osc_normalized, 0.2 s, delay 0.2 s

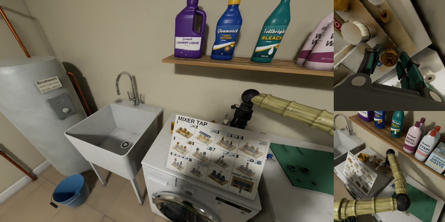R 679 -546 942, 0 0 -100, 10 -99 0, 50. Base. Camera 139 -11 1474, 83 -9 -56, -11 -99 0

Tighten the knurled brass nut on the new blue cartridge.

[0.000, 0.000, 0.000, 0.000, 0.000, 0.000, 0.47, 0.000, 0.000, 0.000]
